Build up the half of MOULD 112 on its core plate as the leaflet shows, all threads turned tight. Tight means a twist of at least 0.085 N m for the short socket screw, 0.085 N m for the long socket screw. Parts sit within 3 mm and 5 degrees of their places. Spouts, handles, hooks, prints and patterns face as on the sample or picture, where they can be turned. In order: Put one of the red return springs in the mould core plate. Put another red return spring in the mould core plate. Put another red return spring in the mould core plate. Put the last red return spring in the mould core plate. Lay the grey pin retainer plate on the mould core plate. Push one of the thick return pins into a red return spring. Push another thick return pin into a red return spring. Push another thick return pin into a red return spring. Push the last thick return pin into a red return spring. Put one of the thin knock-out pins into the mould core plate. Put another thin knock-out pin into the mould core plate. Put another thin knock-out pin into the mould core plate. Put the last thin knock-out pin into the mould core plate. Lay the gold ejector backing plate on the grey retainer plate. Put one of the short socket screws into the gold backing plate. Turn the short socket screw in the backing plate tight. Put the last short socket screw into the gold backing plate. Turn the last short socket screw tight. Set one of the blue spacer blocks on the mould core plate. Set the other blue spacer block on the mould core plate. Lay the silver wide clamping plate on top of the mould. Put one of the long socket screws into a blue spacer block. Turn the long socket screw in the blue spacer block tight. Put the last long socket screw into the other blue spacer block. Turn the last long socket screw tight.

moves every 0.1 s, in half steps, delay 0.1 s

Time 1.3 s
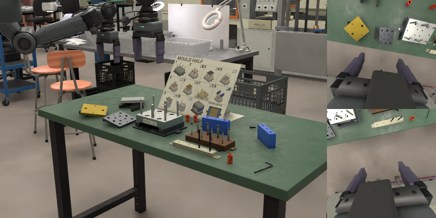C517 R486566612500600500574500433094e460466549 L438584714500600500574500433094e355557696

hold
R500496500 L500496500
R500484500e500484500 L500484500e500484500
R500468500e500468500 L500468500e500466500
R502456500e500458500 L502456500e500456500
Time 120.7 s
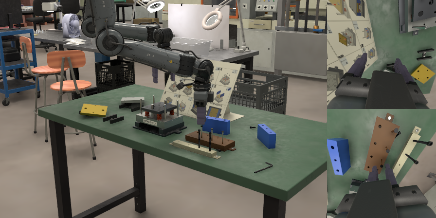C517 R534635647500600500478500402017e451551627 L498616749500600500410499457080e415549756

R500518500
hold
hold
R500500500500500500484
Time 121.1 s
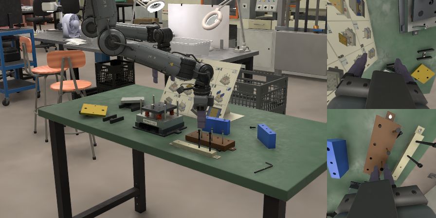C517 R534638647500600500478500402016e453550627 L498616749500600500410499457080e415549756

hold
hold
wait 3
R500486500
R500470500
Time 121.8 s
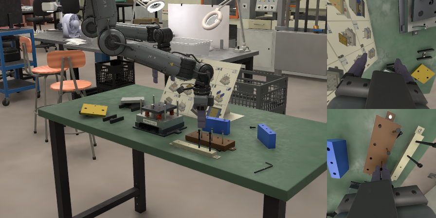C517 R534638647500600500478500402008e453550627 L498616749500600500410499457080e415549756

R495458506
R489452515
R472456537
R454464560
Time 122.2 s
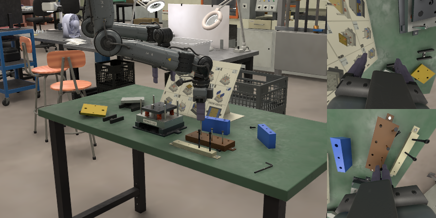C517 R533630648500600500478500402008e448551628 L498616749500600500410499457080e415549756

R441466575
R438464578
R438462580
R436462582
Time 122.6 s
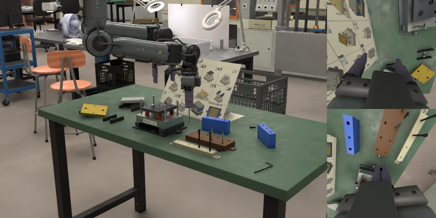C517 R521621663500600500478500402008e439551628 L497616749499600500410499457080e415549756

R436462584
R438462580
R438462580
R436462580
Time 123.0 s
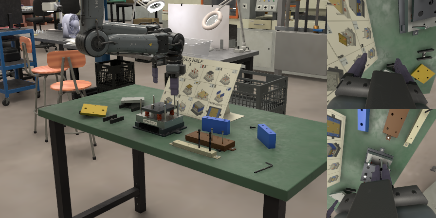C517 R507613682500600500478500402008e436550626 L498616749499600500410499457080e415549756

R443466575
R454472562
R468492541
R482512522
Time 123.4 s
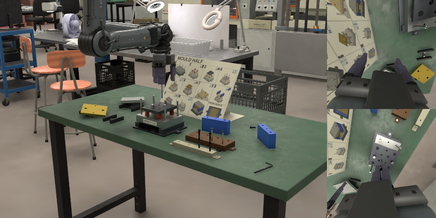C517 R494605698500600500478500402008e439551626 L498616749500600500410499457080e415549756

R493522509
R500520504
R500512500
hold
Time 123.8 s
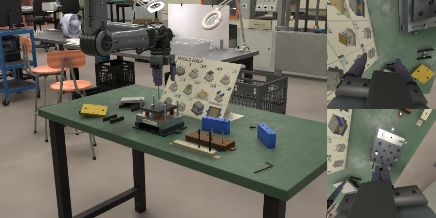C517 R492609701500600500478500402008e440551627 L498616749500600500410499457080e415549756

hold
hold
R500508500
R500518500
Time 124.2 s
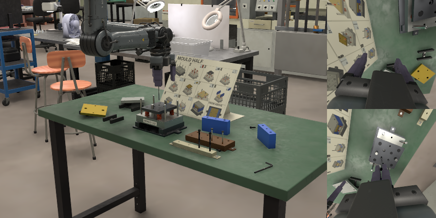C517 R492609701500600500478500402008e440551627 L498616749500600500410499457080e415549756

R500526502
R500528502
R500522500
R500512500
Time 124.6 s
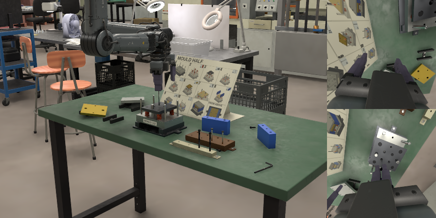C517 R492615701500600500478500402008e440551627 L498616749500600500410499457080e415549756

R500508500
R500508500
hold
hold
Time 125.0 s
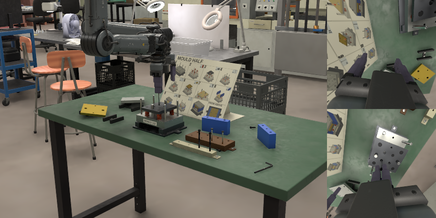C517 R492617701500600500478500402008e440551627 L498616749500600500410499457080e415549756

hold
R500508500
R500518500
R500528500
R500536500
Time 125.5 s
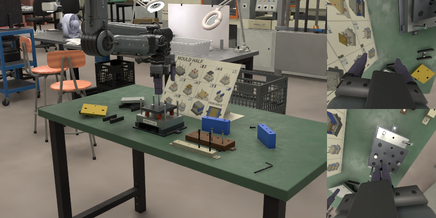C517 R492619701500600500478500402008e441551627 L498616749500600500410499457080e415549756

R500542500
R500542500
R500532500
R500522498500500500510
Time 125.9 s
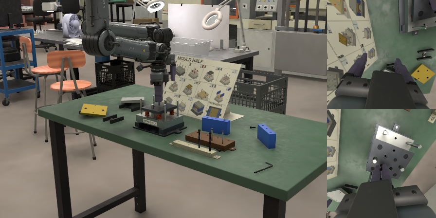C517 R492628701500600500478500402008e442551628 L498616749500600500410499457080e415549756

R500512500500500500506
R500504500
hold
hold
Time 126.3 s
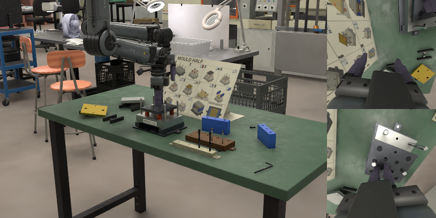C517 R492631701500600500478500402018e442551629 L498616749500600500410499457080e415549756

hold
hold
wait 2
R500486500
R500470500
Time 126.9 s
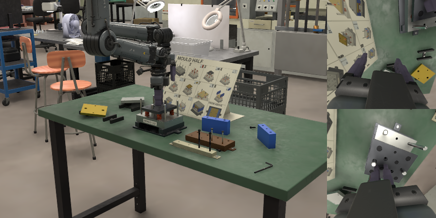C517 R492631701500600500478500402014e442551629 L498616749500600500410499457080e415549756

R500450500
R502436498
R511446487
R523468472
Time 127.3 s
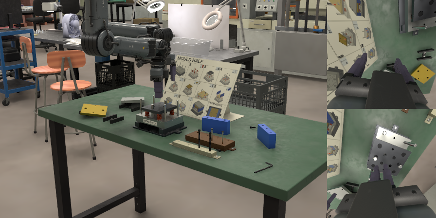C517 R492620701500600500478500402014e441551627 L498616749500600500410499457080e415549756

R539492452
R552508437
R559514427
R564516422
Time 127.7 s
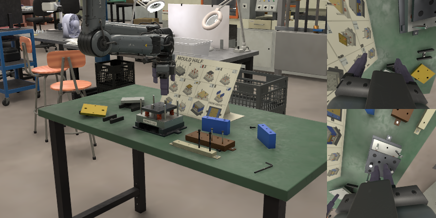C517 R500617691500600500478500402014e438551626 L497616749500600500410499457080e415549756

R564518420
R566518420
R566516422
R566516420
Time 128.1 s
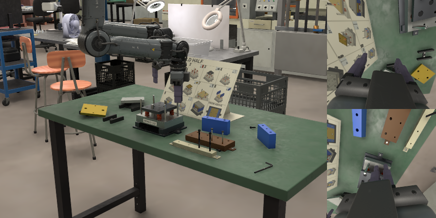C517 R514621673500600501478500402014e438551628 L497616749500600500410499457080e415549756

R566516420e538500500
R566516420
R566516418
R562516422
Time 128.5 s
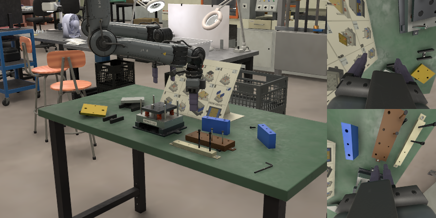C517 R529625655500600500478500402014e446551629 L498616749500600500410500457080e415549756

R555514431
R546514444498500500510
R527520466
R513522485
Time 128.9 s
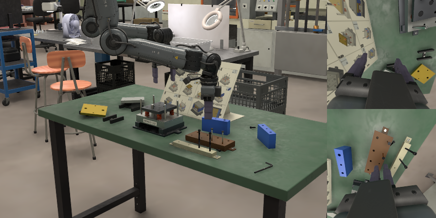C517 R541628640500600500479500402014e456550627 L498616749500600500410500457080e415549756

R503514494
R500504498
hold
hold
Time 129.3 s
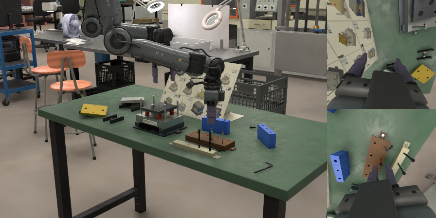C517 R543631638500600500478500402024e459549626 L498616749500600500410499457080e415549756

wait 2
R500506500500500500492
R502516500
R502524502
R502526502
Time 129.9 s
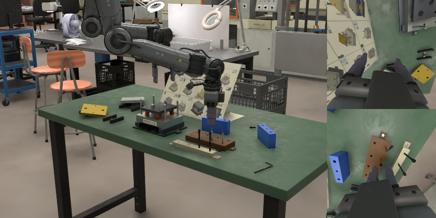C517 R543633638500600500478500402024e459549625 L498616749500600500410499457080e415549756

R502524500
R502518500
R500510500
hold
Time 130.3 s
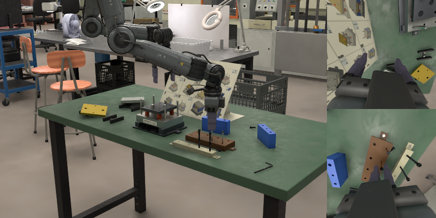C517 R543638638500600500478500402016e462549625 L498616749500600500410499457080e415549756

hold
R500498500500502500484
hold
R500500500
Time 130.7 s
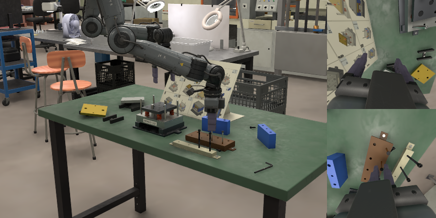C517 R543638638500600500478500402016e462549625 L498616749500600500410499457080e415549756

hold
hold
hold
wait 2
R500486500
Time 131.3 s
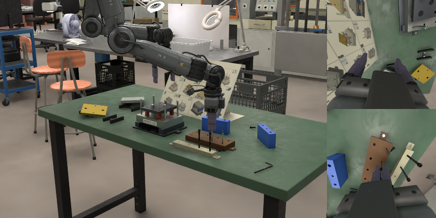C517 R543638638500600500478500403008e462549625 L498616749500600500410499457080e415549756

R500472500500498500500
R498460504500494500500
R491456511500488500500
R475460530500480500500
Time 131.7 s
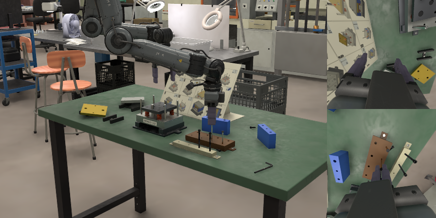C517 R543631639500600500481500402008e459549625 L498616749500600500410499457080e415549756

R461468550500474500500
R447470567500468500500
R441468573500464500500
R438468576500462500500
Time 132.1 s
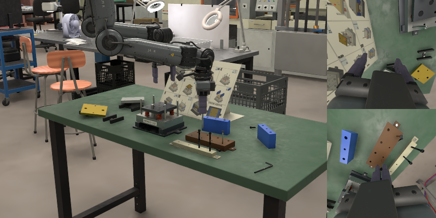C517 R533624651501600500503500400008e451551627 L498616749499600500410499457080e415549756

R440468577502462502500
R440466577502462502500
R438466578500462500500
R438466576500464500500
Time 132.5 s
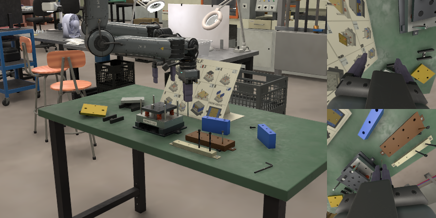C517 R520616668501600500532500405008e442551629 L498616749499600500410499457080e415549756

R439466574500464502500
R440466579500462502500
R440468577500464500500
R447472565500468500500
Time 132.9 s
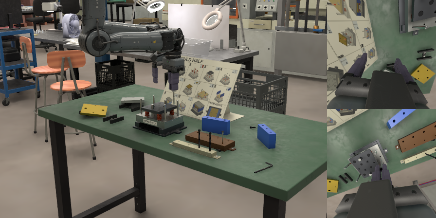C517 R506608685500600500557499418008e437551631 L498616749499600500410499457080e415549756

R457480552500472502500
R472498536502478502500
R486514519502484500500
R495522506
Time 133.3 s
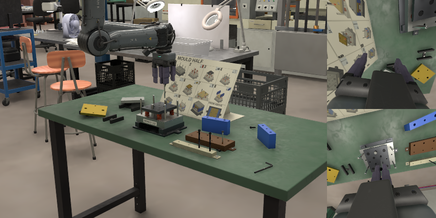C517 R498606695500600500572500431008e436551633 L497616749499600500410499457080e415549756

R500520500500498500500
hold
hold
R500500500
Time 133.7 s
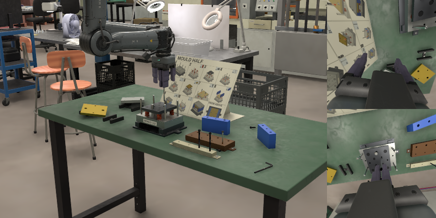C517 R498609695500600500574500432008e438551631 L498616749500600500410499457080e415549756

hold
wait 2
R502508500
R500518500
R500526498
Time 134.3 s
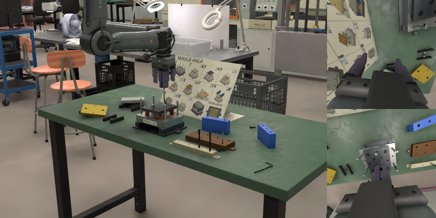C517 R498610696500600500574500432008e439551631 L498616749500600500410499457080e415549756

R500528500
R500522500
R500514500
R500510500
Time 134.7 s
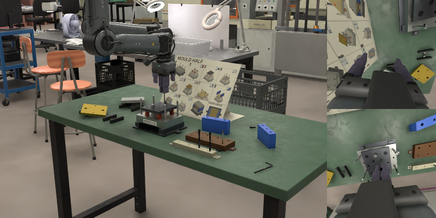C517 R498616695500600500574500432008e442551628 L498616749500600500410499457080e415549756

R500508500
hold
hold
hold
R500508500
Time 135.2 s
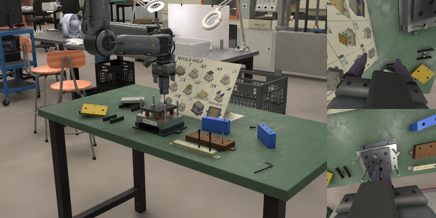C517 R498617695500600500574500432008e443551628 L498616749500600500410499457080e415549756

R500518500
R500528500
R500536500
R500540502e531498489
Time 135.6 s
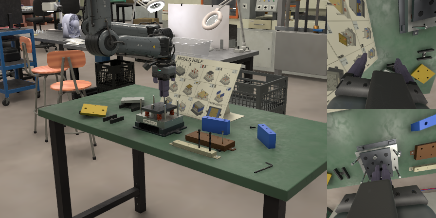C517 R498621695500600500574500432008e445551627 L498616749500600500410499457080e415549756

R500540502
R500534500
R500524498500500500510
R500510498500500500506
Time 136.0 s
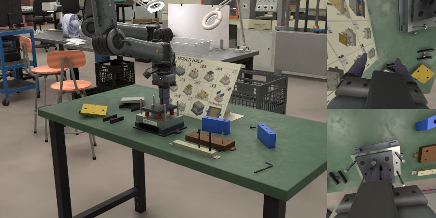C517 R498629696500600500574500432008e451550625 L498616749500600500410500457080e415549756

R500502500
hold
hold
hold
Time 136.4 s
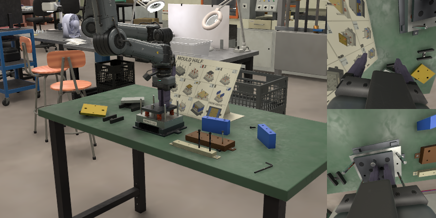C517 R498631695500600500574500432017e452550625 L498616749500600500410499457080e415549756

hold
hold
R500488500500502500500
R502476498500504500500
